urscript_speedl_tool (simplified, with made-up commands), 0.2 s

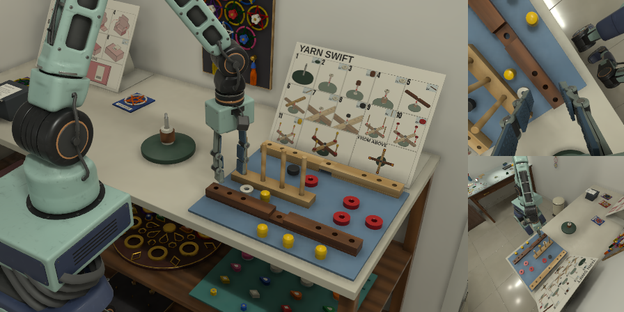R -9 719 1077, 0 100 0, -82 0 -58, 50. Base. Camera 1610, 0 54 84, 100 0 0

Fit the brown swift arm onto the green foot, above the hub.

speedl(in_tool([0.222, -0.073, 0.048, -0.02, 0.00, -0.71]), a=5)
rq_move(163)
set_base([0.000, 0.000, 0.00])
